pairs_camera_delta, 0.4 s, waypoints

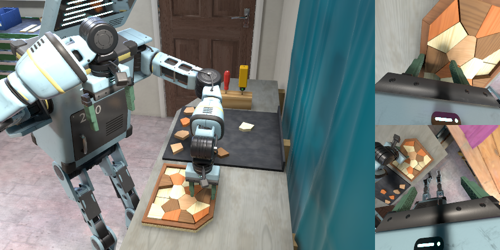R -190 -25 826, 3 83 55, -63 45 -64, 110. L 54 244 1137, 3 83 56, -98 -9 18, 64. Base. Camera 877, -3 -83 -55

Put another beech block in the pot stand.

R: position x=+0 y=+0 z=+0 | L: position x=+2 y=-44 z=+4 rotation rx=-0.1 ry=+1.7 rz=+1.1 | base forward=+0 left=+0 turn_left=+0.0
